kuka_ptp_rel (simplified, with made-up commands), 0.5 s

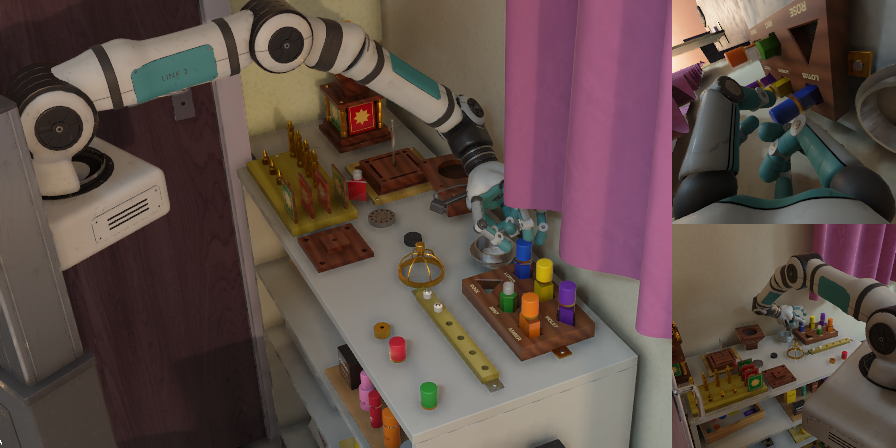R joints 21 79 54 117 -71 -159, 609 -436 83, -35 -77 -53, 93 -23 -27, 35, tips 0 -28 143, -22 7 87, -9 -14 111, -19 25 149, -39 -13 146. Torso joints 766. Base. Camera -594 -1286 1115, 57 61 -55, 69 -72 -8

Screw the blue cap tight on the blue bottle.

PTP_REL {A1 0.06, A2 0.02, A3 -0.01, A4 -0.03, A5 0.03, A6 -0.02}
GRIP(32.4)
SET_thumb({thumb_x 0.0, thumb_y 2.8, thumb_z 1.9})
SET_ring({ring_x 3.0, ring_y -3.4, ring_z -1.0})
